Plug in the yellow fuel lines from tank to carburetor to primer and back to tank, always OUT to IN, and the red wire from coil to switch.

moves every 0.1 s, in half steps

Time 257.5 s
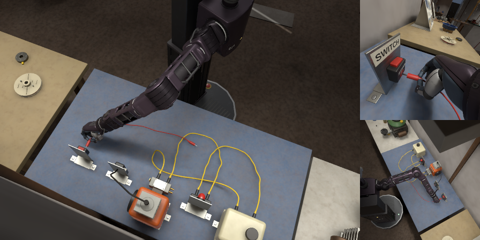C566 R415785355479589460412500547000t511530589i515546592m506537556r491535550l482534546e494701365

R504498498
R506498504t505504500
R506498508
R505496510
R505494510t501503499i501497498
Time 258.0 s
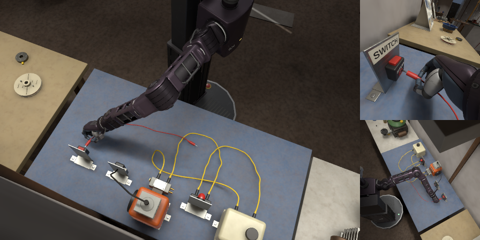C566 R415785356479589460412500547000t515530591i516545592m506537555r491535549l482534545e494701365

R504494506m500500501
R502496500r500500501l501500501
R500498496
R500498496
R500498496
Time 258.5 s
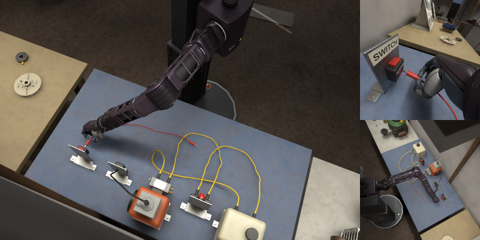C566 R415785356479589460412500547000t515530591i516546592m506537556r491535550l482534546e494700365

R500498494
R500498492
R499498490
R499498488
R499498488
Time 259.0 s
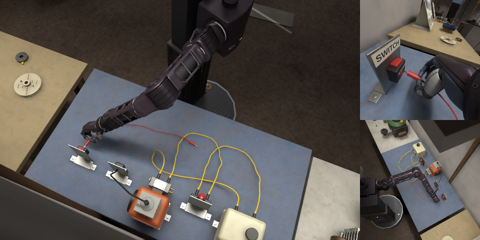C566 R415785355479589460412500547000t513530591i516546592m506537556r491535550l482534546e494701365

R499498490i500495498
Rt502504498
Rt502505498i501494497r500500499l500500499
Rm500500499
R502496496
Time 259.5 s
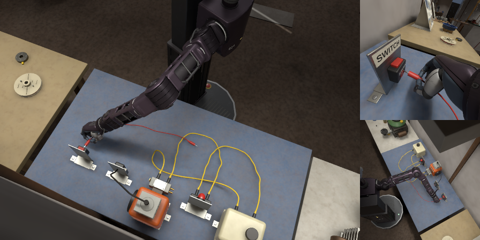C566 R415785355479589460412500547000t514530591i515546592m506537556r491535550l482534545e494701365

R504496502r500500499
R506498508
R509498512
R509498514t501504498i501496498
R511498513m500500501r500500501l500500501
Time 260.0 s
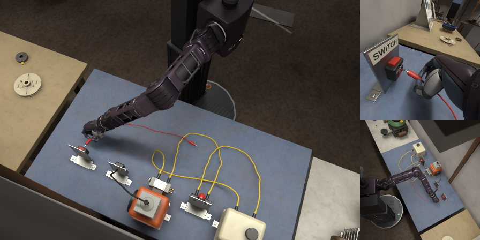C566 R416785357479589460412500547000t515529591i516546592m506537555r492535549l482534545e495700365

R509498510
R504498506
hold
hold
hold
R502498500504496498500
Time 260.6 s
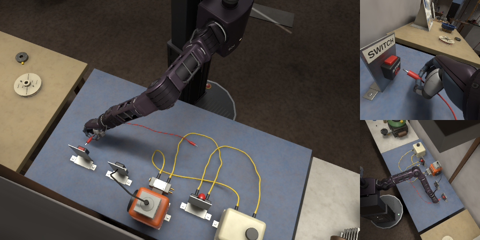C566 R417785358479589460412500547000t515529591i516546592m506537556r492535550l482534546e495700365

R500498498510492495500
R498500500514490493500
R498500500516490493500
R500498500514490493500
R500498498512490495500
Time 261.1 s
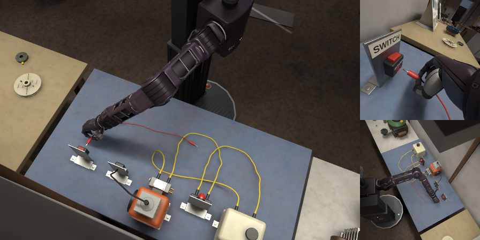C566 R416785358487594469408500539000t515529591i516546592m506537556r492535550l482534546e491697368

R500500496510492497500
R498500494506496498500
R498498492502498500500
R500498494
R500498494500500500500
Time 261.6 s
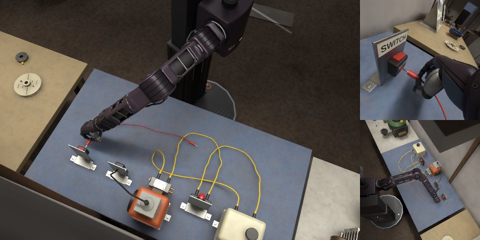C566 R415785356490596473407500535000t515529591i516546592m506537556r492535550l482534546e490696369

R500498494
R500500494
R502500494
R502498492
hold
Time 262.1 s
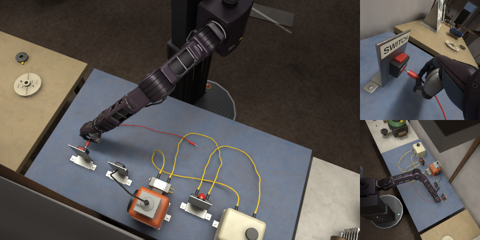C566 R415785355490596474407500536000t514529591i516546592m506537556r492535550l482534546e489697370

R502498492
hold
hold
R502496498t501505498i500495497
R504496502m500500499r500500499l501500499
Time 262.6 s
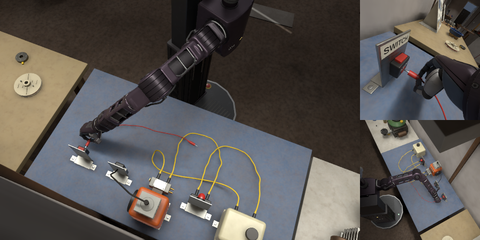C566 R415785355490596473407500536000t514529591i516546592m506537556r492535550l482534546e489697370

R506498506i501495498
R506498508
R505500510t501503499i501496499
R505502510m500500501r500500501l500500501
hold
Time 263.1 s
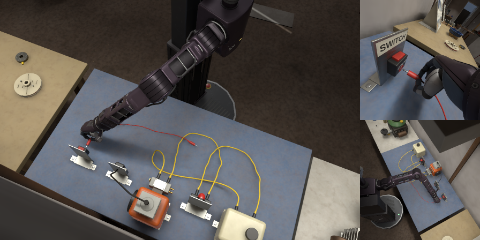C566 R415785357490596473407500536000t514529591i516545592m506537555r492535549l482534545e489697369

Rt501504498i500497498
hold
hold
R502498500506502500500
R502496500512506497500
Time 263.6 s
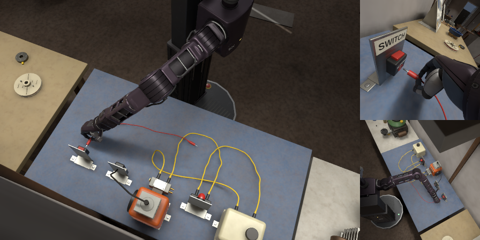C566 R415785357490596475407500536000t515529591i516545592m506537556r492535550l482534546e489697369

R502496502514508495500
R502494502512508495500
R502496500510506497500
R502496496506504498500
R502498496
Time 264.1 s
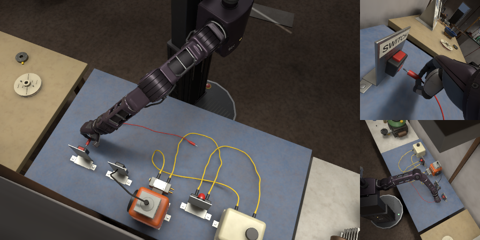C566 R415785357493599485409500542000t515529591i516545592m506537556r492535550l482534546e488697370

R500498496
R500498494
R500498494
R500500494
R500500494
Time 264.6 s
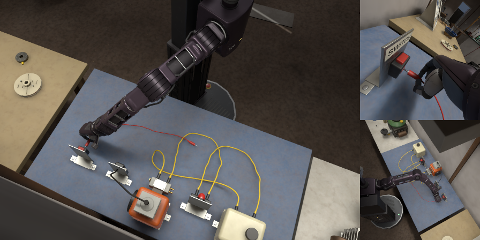C566 R415785356493599485409500542000t514529591i516546592m506537556r492535550l482534546e488697370

R500498492500500500500
R499498490
hold
Ri501495497
Rt502504498
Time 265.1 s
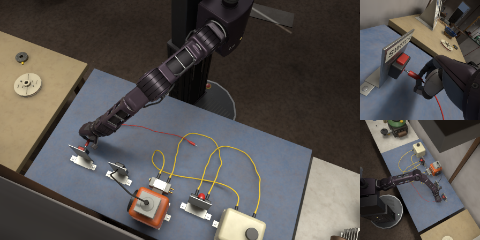C566 R414785356493599486409500543000t514529591i515546592m506537556r492535550l482534546e487698371

Rt502505498r500500499
Rm500500499l500500499
R504498496
R504498500
R506498502
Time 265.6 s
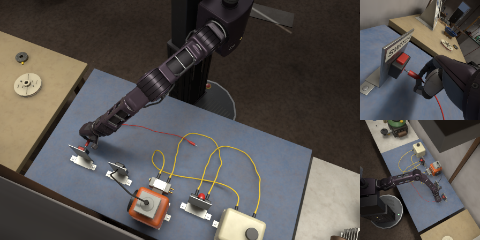C566 R415785356493599485409500542000t514530591i516546592m506537555r492535549l482534545e488697370

R506498504
R506498504
Rt500503498i501496498
R504498504t500503499m500500501
Rr500500501l501500501
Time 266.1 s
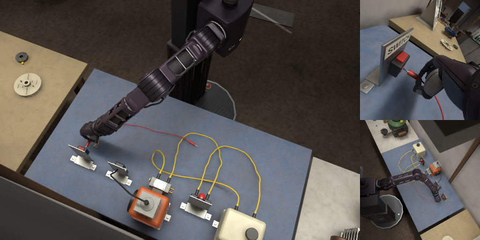C566 R416785356493599485409500542000t514529591i516546592m506537556r492535549l482534545e488697370

hold
hold
R502500500
hold
R502500500
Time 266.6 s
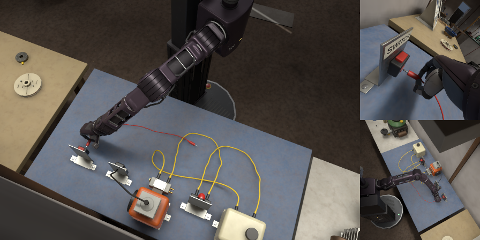C566 R415785356493599485409500542000t514529591i516545592m506537556r492535550l482534546e488697370

R502500498
R502498496
R500498496
R500498496
R500498496
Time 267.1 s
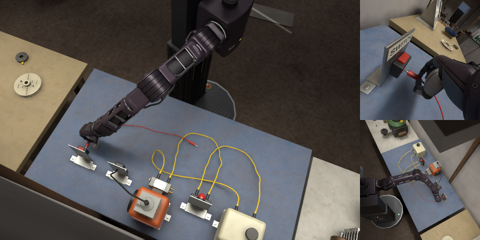C566 R415785355493599485409500542000t514529591i516545592m506537556r492535550l482534546e488697370

R502498494
R502500492
R502500492
hold
Rt502505498
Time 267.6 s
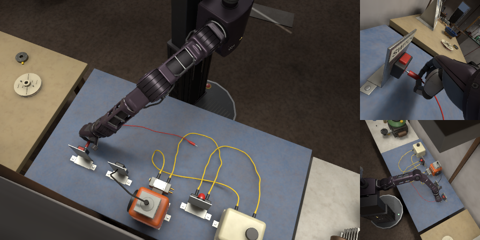C566 R415785355493599486409500542000t514529591i516546592m506537556r492535550l482534546e487698370

hold
Rt502507497i501494497
R501498490t503511494i502490494r500500499l500500499
R501498486t503514492i502487492m500500498r500501498
R499496484l500500498
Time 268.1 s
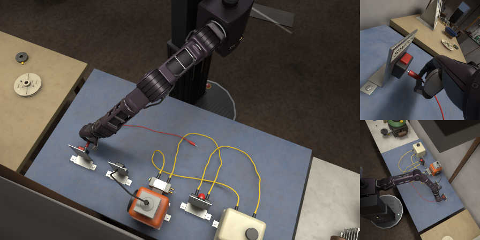C566 R415785354493599485409500542000t514530591i516546592m506537556r492535550l482534545e487698370

R499496484t503514492m500500498r500501498
R499496482m500501498l500501499
R501498478i502486491l500501499
R501498476
R498496474
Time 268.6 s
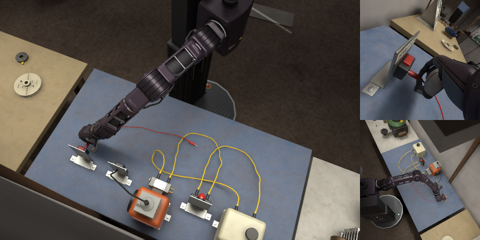C566 R414785353493599486410500543000t513531591i516546592m506538553r492536548l482535543e487700370

R498496472
R498496470
R499498476
hold
hold
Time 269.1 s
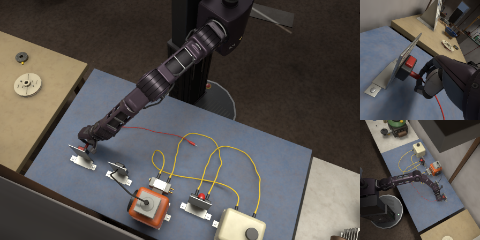C566 R414785352493599486410500543000t513531590i516546592m506538553r492536548l482535543e486701370

R503498482
R505498488
R508498496
R510498501
hold
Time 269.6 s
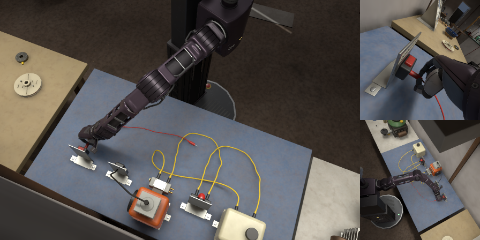C566 R415785352493599485409500542000t514531590i516546592m506538553r492536548l482535543e488699370

Rt501510494i502489493r500500499
Rt500503498i500496498r500500499
Rt499499500i500501500r500500501
Rt500496500i500503500r500500501
Rt500494500i500504499
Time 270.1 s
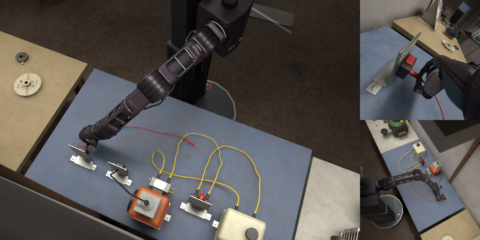C566 R415785352493599485409500542002t514529590i515549593m506538553r492536548l482535543e488698370

Rt500493500i499507499m500499504r500500501l500500502
Rt500496500i499507499m500500505r500497503l500499503
Ri499505499r500497504l500498505
R502494502i500501500m499500505r500499503l500499503
R504478506i500498500r500500502l500500503
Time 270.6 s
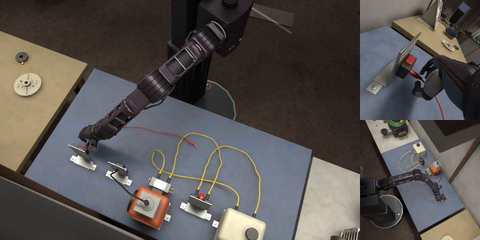C566 R415785352493599485409500542010t514524590i514556591m506538558r492533552l482533547e488698370

R507460512m500499504r500500502l500500501
R514448527l500500501
R518448541m500500501r500500503l501499502
R519458543
R516470537
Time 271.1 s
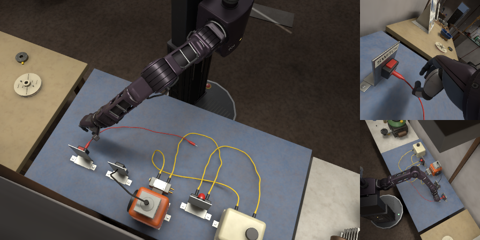C566 R418773360493599485409500542008t514524590i515554591m505537562r492533555l482533550e492686372

R511484521
hold
hold
hold
B500501500
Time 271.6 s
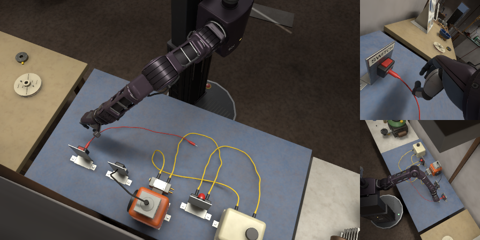C566 R419771362493599485409500542008t514524590i515554591m505537562r492534556l482533550e493683373

B497509500
B491523499
R504494508 B486536499
B483541499
B485537499
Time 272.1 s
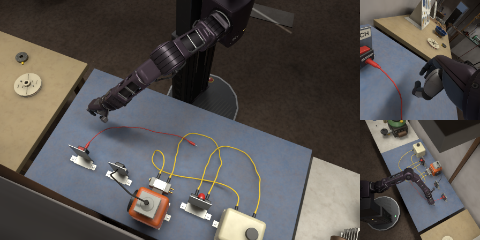C566 R426770379493599485409500542008t514524590i515554591m505537562r492534556l482533550e498683386

B490526500
hold
hold
hold
hold
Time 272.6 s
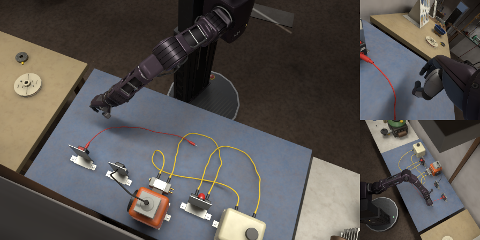C566 R427772381493599486409500542008t514524590i515554591m505537562r492534556l482533550e500684393

hold
hold
hold
hold
R518500497500492500500
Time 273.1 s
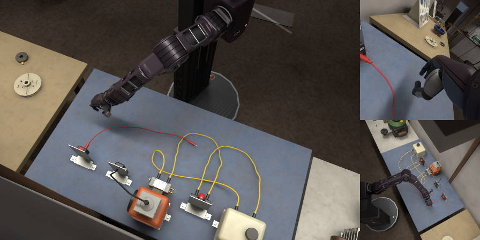C566 R427771382493599485409500542008t514524590i515554591m505537562r492534556l482533550e500683393

R534498496498484500500
R550496491496476502500
R561500488496468502500
R567500486496464500500
R569500486496464500500
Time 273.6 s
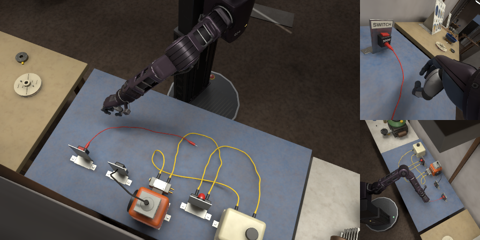C566 R442771379497598481401500516008t514524590i515554591m505537562r492534556l482533550e510680389

R569500488496466500500
R567502488496466500500
R567502486496464498500
R567500486496464498500
R569500486496464498500e526494496
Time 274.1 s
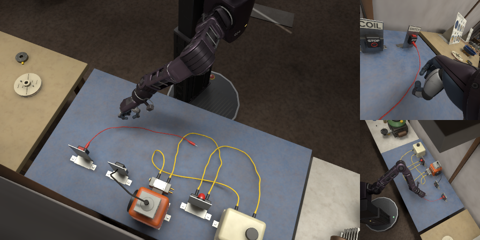C566 R460772375503597477401500483008t514524590i515554591m505537562r492534556l482533550e522679385

R569504486496464498500e520496497
R567506486494464498500
R567512488496464498500
R567516486496464496500
R569516486496464496500
